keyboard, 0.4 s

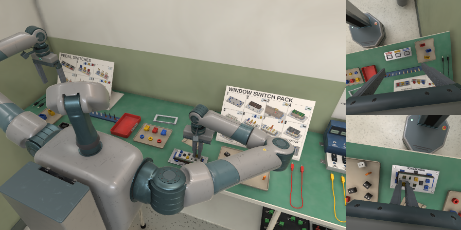R 94 946 820, 0 100 0, -93 0 37, 12. L -626 692 1097, 0 100 0, -91 0 42, 128. Base. Camera 992, -2 64 77, 100 3 0

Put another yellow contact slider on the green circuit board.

R> r15 z14
